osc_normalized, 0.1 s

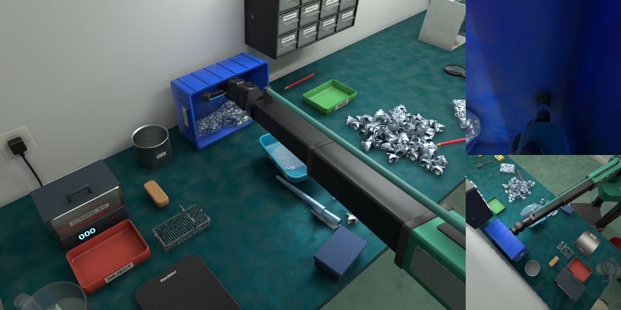R 995 663 164, 70 71 -9, -12 24 96, 0. Camera -62 425 798, 73 12 -68, 13 -99 -4

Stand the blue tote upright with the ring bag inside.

[-0.023, -0.024, 0.001, 0.000, 0.000, 0.000, 1.00]
